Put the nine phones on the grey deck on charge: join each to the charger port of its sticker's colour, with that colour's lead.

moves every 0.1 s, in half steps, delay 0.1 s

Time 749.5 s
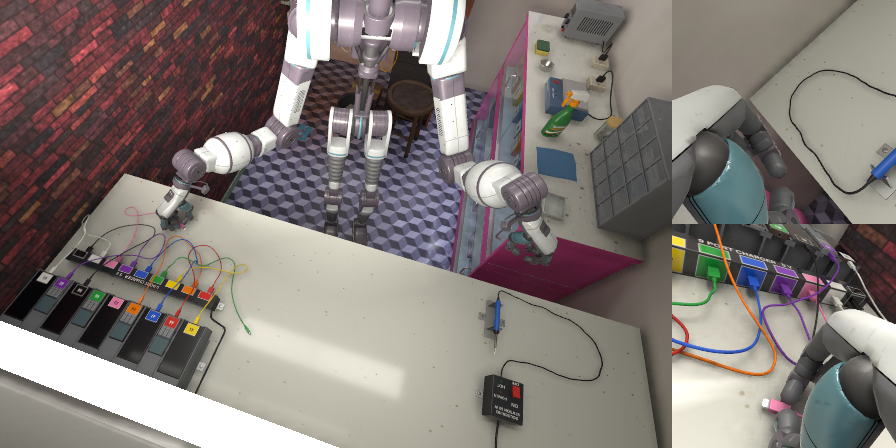C560 R367777406502599487422493438000t524543632i527571635m509554588e454761515 L649727356500600500416500554003t524459633i527425635m509445593e627745459

R500468500t501505499i501495498m500500498
Rt500506498i501494497m500500498
R500500500i501493497m500500498
Rt500507497i501492496m500500498
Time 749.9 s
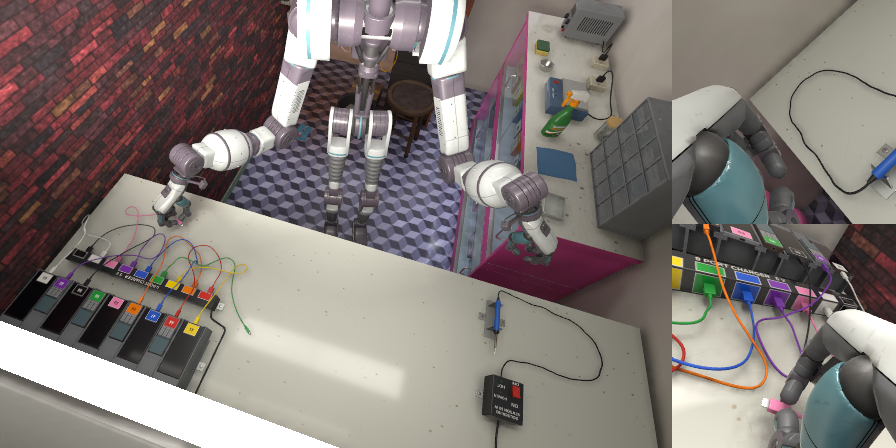C560 R367771406502599487422493438000t524544633i527571636m509554586e452760514 L650727356500600500416500554003t524459633i527425635m509445593e627745459

R499496498
R496484487500502500500t501508496i502491495m500500498
R491468471500508500500
R484452446500520500500t501510496i502490495m500501498
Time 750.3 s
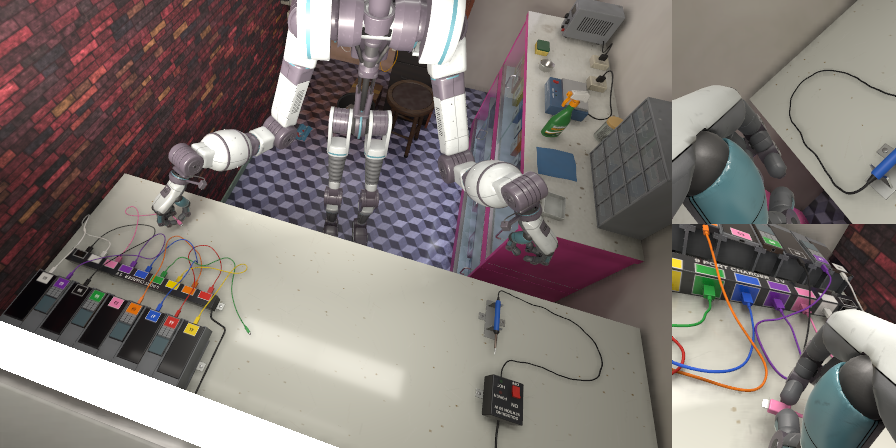C560 R367770405502599487421493439000t524544633i527571636m509554584e451760512 L649727356500600500416500554003t524459633i527425635m509445593e627745459

R478444427502534499500
R472446410501550498500i502489494m500501498
R470454401501560498500t502511495
R469470392501566498500i502488493m500500498
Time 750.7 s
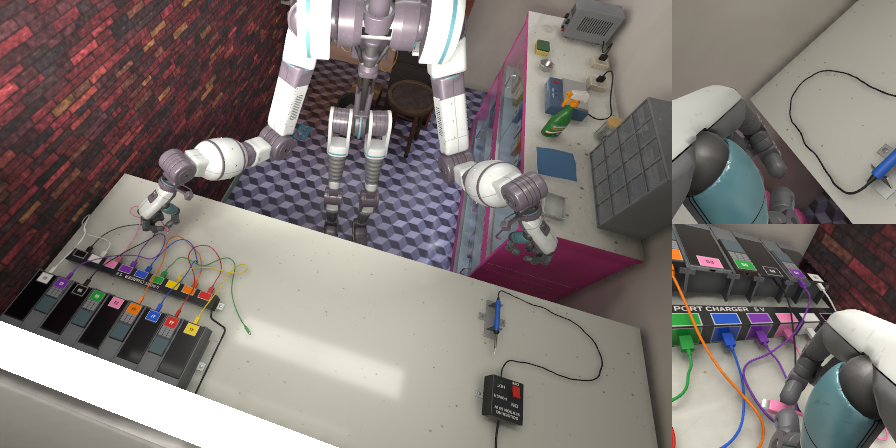C560 R362759391500599487409495459000t524544633i527571636m509555581e450756490 L649727356500600500416500554003t524459633i527425635m509445593e627745459

R468486388502570499500
R468504388502570499500
R468516388502566499500e487408368
R468522397501554502500
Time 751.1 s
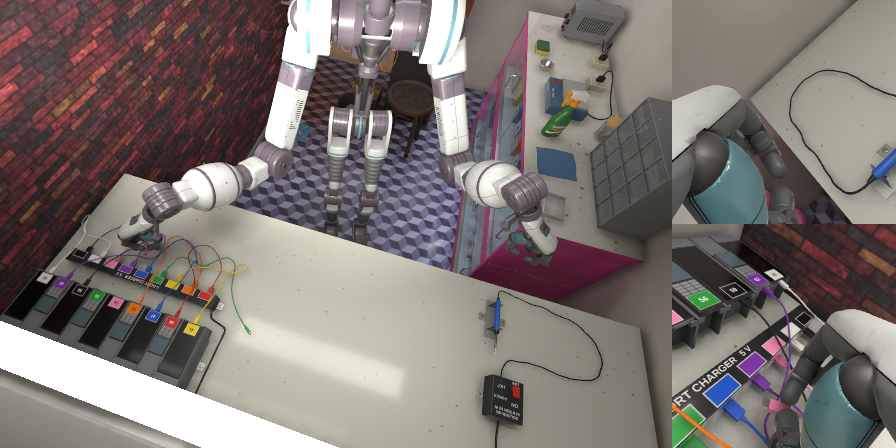C560 R356755367497599488400498508000t524544633i527571636m509555580e452742457 L649727356500600500416500554003t524459633i527425635m509445593e627745459

R469524407501542502500
R474522422501528502500
R481518437500514500500
R486516454
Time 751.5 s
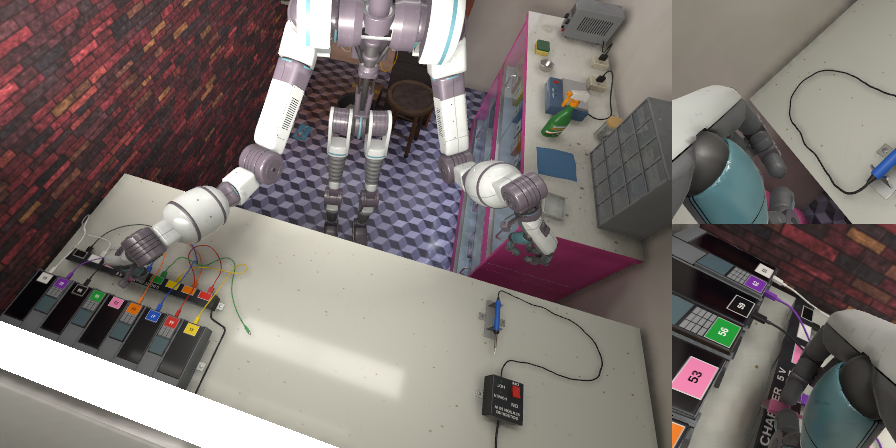C560 R349760347494599491408498539000t524544633i527571636m509555580e445721435 L649727356500600500416500554003t524459633i527425635m509445593e627745459

R490510467
R495506483499500502500
hold
R500502500498500501500
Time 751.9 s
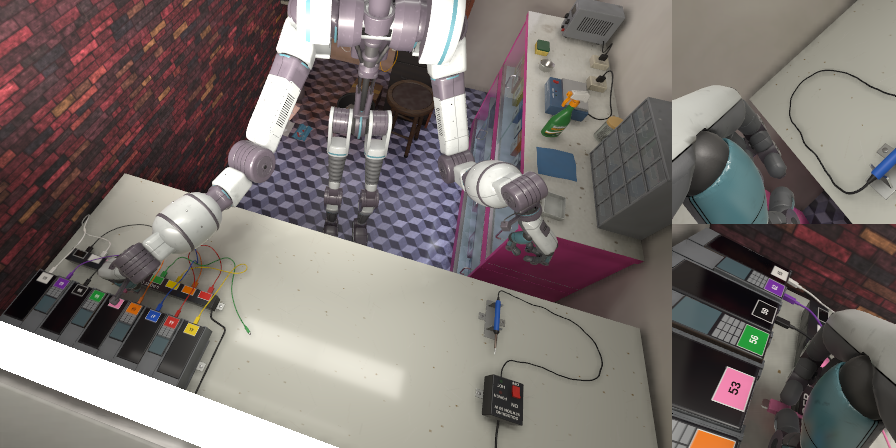C560 R347762340494599491409498541000t524544633i527571636m509555580e441711430 L649727356500600500416500554003t524459633i527425635m509445593e627745459

hold
hold
R496502495501498504500
R493504492502498506500
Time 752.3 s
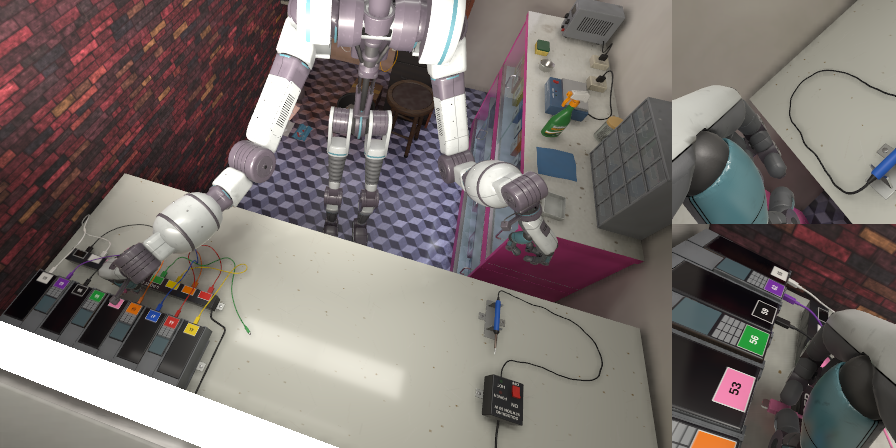C560 R347762340493599491409498541000t524544633i527571636m509555580e441712430 L649727356500600500416500554003t524459633i527425635m509445593e627745459

R493504492
R496502493501500502500
hold
hold
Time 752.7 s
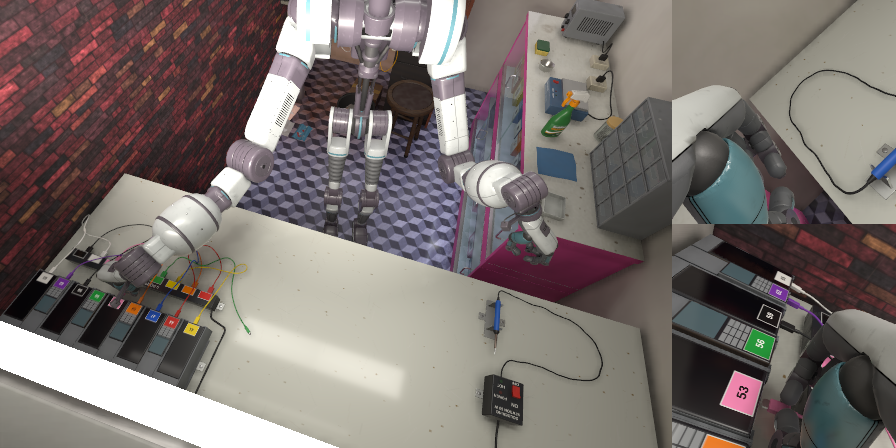C560 R346763338490599492409495540000t524544633i527571636m509555580e440709429 L649727356500600500416500554003t524459633i527425635m509445593e627745459

hold
hold
R498498501499496496500
R498498501498494494500
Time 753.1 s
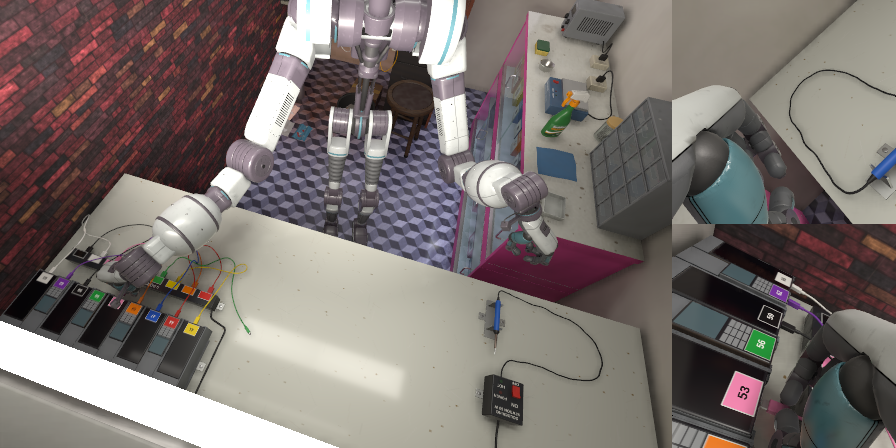C560 R346763338491599491408495540000t524544633i527570636m509555580e440710429 L649727356500600500416500554003t524459633i527425635m509445593e627745459

R498498499498496494500
R499500496
R498500494
R498502494
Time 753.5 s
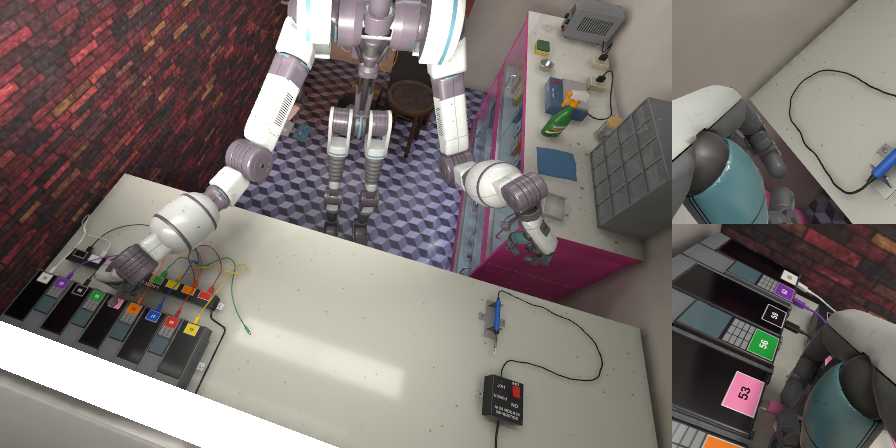C560 R345762338494599490407498537000t524544633i527570636m509555580e439709429 L649727356500600500416500554003t524459633i527425635m509445593e627745459

R498500494
hold
hold
R500500494501502502500t503514493i503486492m500500499
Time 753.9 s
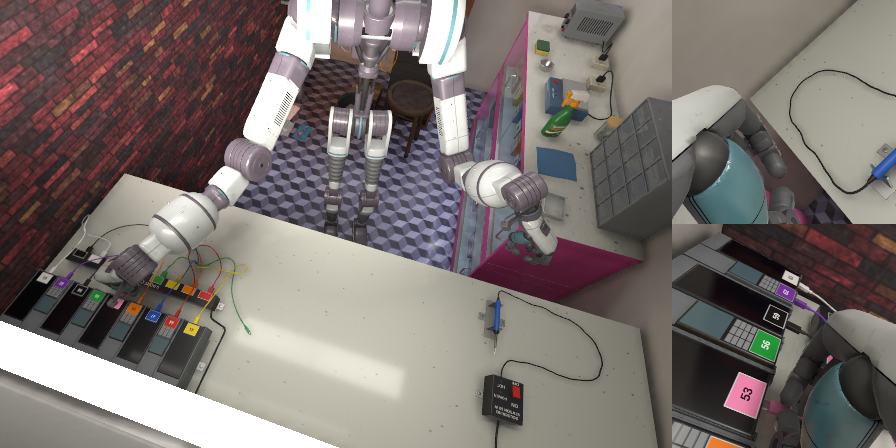C560 R345763337494599490407498537000t524544633i527570636m509555580e439708429 L649727356500600500416500554003t524459633i527425635m509445593e627745459

R500500492501504504500t503515492i503485491
R499500490
R499500490
hold
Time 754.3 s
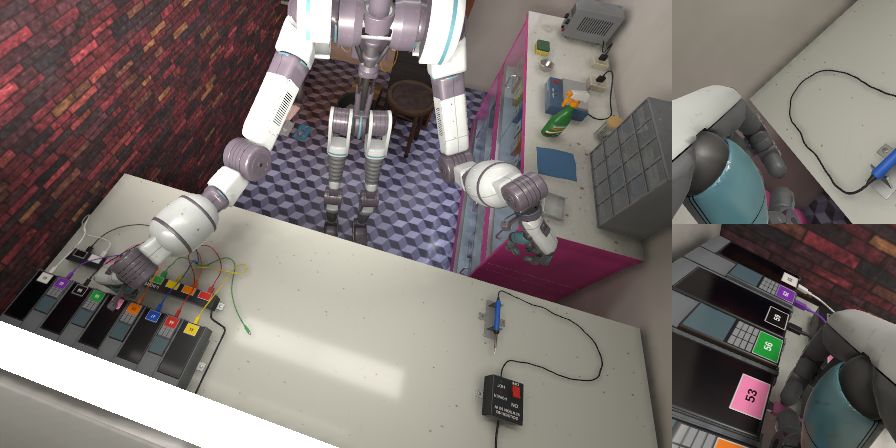C560 R345763336492599491408497539000t523544633i527570636m509555579e438707428 L649727356500600500416500554003t524459633i527425635m509445593e627745459

hold
hold
Rt504518491i504482489
R499498498t504519490i504481488
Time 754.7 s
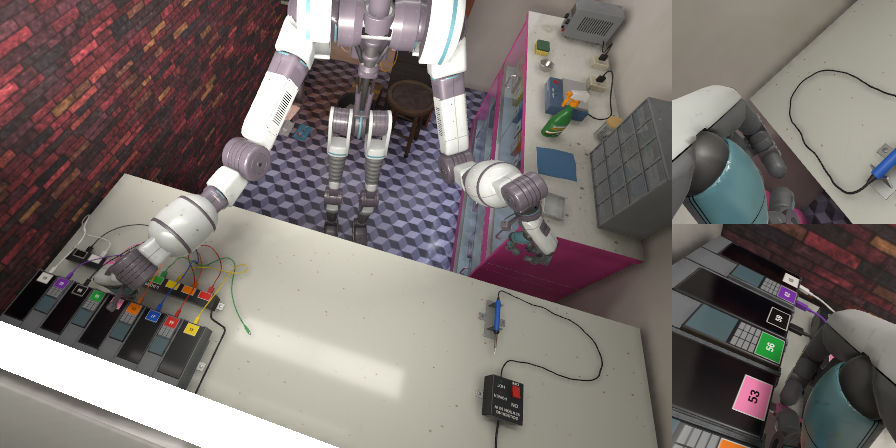C560 R345763335492599491408497539000t524544633i527570636m509555579e438705427 L649727356500600500416500554003t524459633i527425635m509445593e627745459

hold
R499498496t504520489
hold
R498498494
